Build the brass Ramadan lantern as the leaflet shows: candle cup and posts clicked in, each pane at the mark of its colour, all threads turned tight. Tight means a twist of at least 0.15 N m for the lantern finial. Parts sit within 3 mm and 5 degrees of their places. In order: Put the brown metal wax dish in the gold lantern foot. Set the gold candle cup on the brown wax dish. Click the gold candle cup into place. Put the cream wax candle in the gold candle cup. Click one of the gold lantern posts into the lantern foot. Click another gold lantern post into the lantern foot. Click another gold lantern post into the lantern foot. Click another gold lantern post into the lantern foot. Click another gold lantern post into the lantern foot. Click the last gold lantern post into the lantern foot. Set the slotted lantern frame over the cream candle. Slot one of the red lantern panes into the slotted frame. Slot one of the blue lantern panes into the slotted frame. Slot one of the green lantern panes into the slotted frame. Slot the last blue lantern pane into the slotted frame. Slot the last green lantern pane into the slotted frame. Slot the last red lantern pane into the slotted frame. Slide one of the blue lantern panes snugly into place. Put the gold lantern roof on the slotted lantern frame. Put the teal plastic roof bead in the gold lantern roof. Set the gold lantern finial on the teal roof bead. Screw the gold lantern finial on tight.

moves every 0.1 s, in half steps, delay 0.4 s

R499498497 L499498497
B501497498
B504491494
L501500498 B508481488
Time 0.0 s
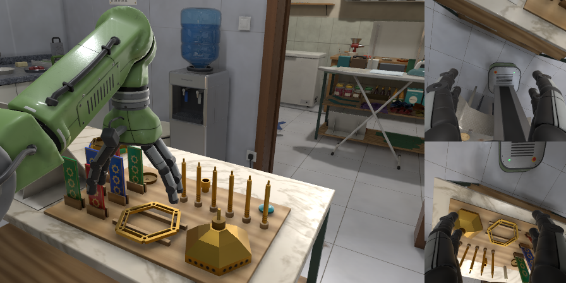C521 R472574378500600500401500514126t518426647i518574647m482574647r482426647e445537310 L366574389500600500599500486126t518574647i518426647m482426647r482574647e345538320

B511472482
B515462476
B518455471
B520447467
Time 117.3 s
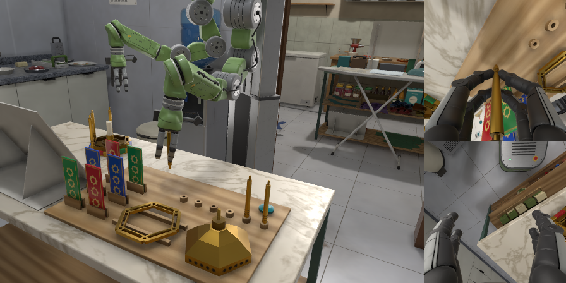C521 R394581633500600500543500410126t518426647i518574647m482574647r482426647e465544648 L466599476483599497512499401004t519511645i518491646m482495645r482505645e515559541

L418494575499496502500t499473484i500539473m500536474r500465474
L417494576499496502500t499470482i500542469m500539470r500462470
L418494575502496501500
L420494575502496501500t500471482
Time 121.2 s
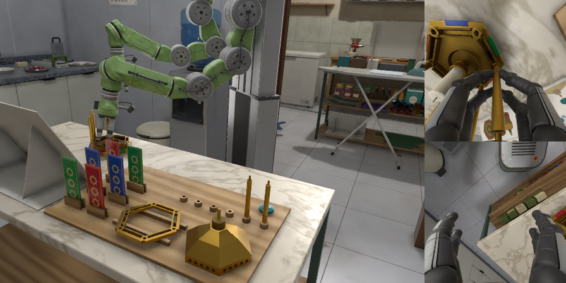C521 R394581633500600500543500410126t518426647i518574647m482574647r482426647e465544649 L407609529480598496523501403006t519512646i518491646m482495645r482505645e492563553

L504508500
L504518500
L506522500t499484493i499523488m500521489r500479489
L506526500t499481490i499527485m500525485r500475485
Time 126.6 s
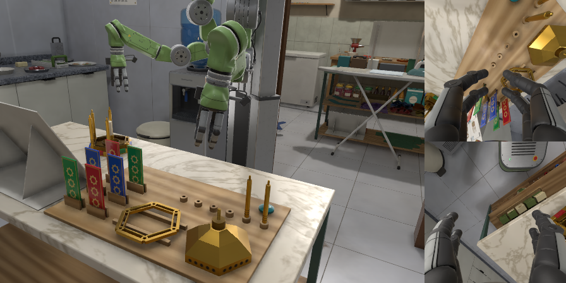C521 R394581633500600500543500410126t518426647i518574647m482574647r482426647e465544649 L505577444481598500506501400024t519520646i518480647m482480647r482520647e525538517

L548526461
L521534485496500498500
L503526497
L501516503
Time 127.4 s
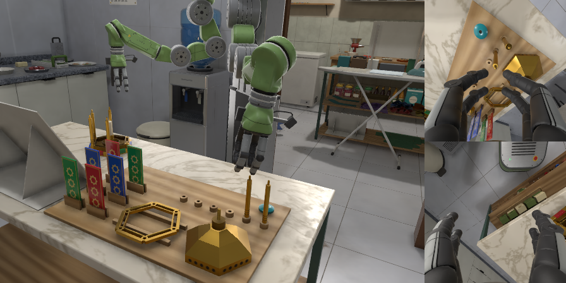C521 R394581633500600500543500410126t518426647i518574647m482574647r482426647e465545648 L525584427483598500503500400024t519520646i518480647m482480647r482520647e533533503

hold
L498498504
hold
hold
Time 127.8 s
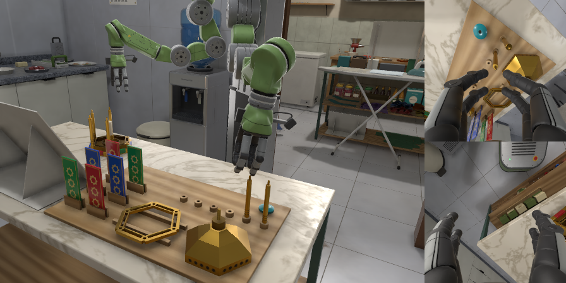C521 R395581633500600500543500410126t518426647i518574647m482574647r482426647e465545648 L525584427483598499503500400024t519520646i518480647m482480647r482520647e533534504

hold
L498506504
L498520506
L498548504
L499570502
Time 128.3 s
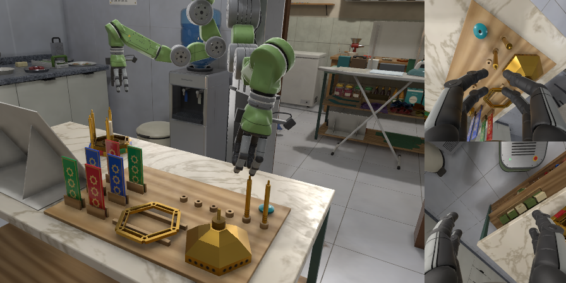C521 R394581633500600500543500410126t518426647i518574647m482574647r482426647e465545648 L525584427483598499503500400024t519520646i518480647m482480647r482520647e533534504

L499582502
L501580503
L501570503
L501556503
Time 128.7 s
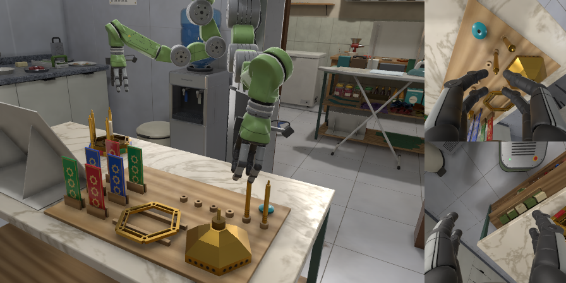C521 R394581633500600500543500410126t518426647i518574647m482574647r482426647e465545648 L525594427483598500503500400024t519520646i518480647m482480647r482520647e533538504

L501538503
L500524504
hold
L501502503
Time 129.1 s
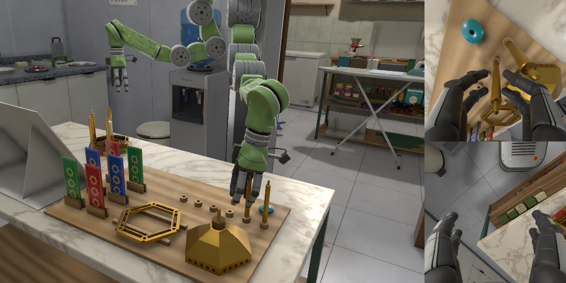C521 R394581633500600500543500410126t518426647i518574647m482574647r482426647e465545648 L525609427483598500503501400024t519520646i518480647m482480647r482520647e533544504

hold
Lt500498500i500504500m500503500r500497500
L501496503t500495500i500506500m500506500r500495500
Li500506500r500495500
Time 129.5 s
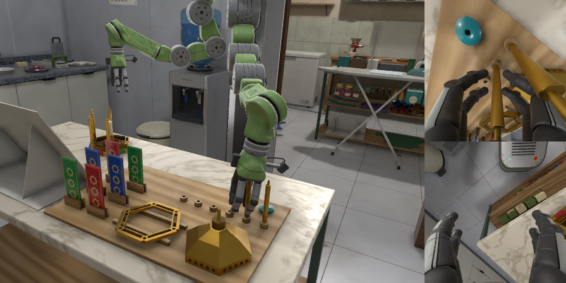C521 R394581633500600500543500410126t518426647i518574647m482574647r482426647e465545648 L524612427483598500503500400024t519520646i518480647m482480647r482520647e532546505

Lt500495500i500506500m500506500r500495500
Lt500495500i500506500m500506500r500495500
Lt500495500i500506500m500506500r500495500
Lt499500500i500501500m500506500r500495500
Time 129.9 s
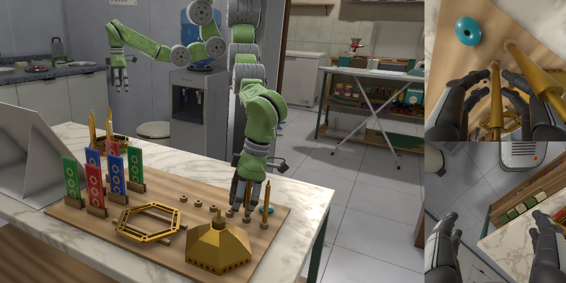C521 R394581633500600500543500410126t518426647i518574647m482574647r482426647e465545648 L525612427483598499503500400015t519516646i518485647m482484647r482516647e532546505

Lt500501500i500501499m500506500r500494500
Lm500505500r500494500
Lt500498499i500503499m500502499r500499499
Lt500486494i500519491m500517490r500484491
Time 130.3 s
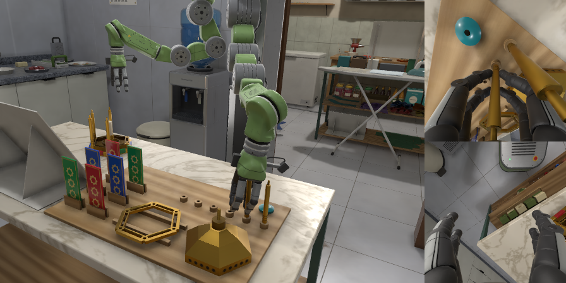C521 R394581633500600500543500410126t518426647i518574647m482574647r482426647e465545648 L525612427483598499503500400009t518513647i518488648m482491647r482511647e532546505

Lt500479490i500529484m500527483r500474484
Lt500484493i500523488m500521488r500480489
Lr500480489
Lt500484493i500524488m500521488r500479489
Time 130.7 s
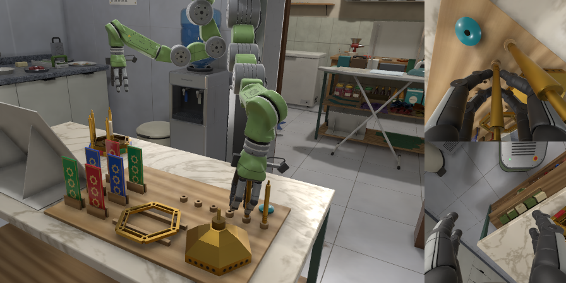C521 R394581633500600500543500410126t518426647i518574647m482574647r482426647e465545648 L525612427483598499503500400007t518513646i518490647m482495646r482507646e532546505

Lt500484492i500525487r500478488
Lt500483492m500523487
L501494503t500482491i500527486m500524486r500476486
L501474503t500481491i500527485m500525485
L498454506t500481490i500528484m500525484r500475485
L478444517i500529483m500526483r500474484
L456448534t500477488i500533480m500530480r500470481
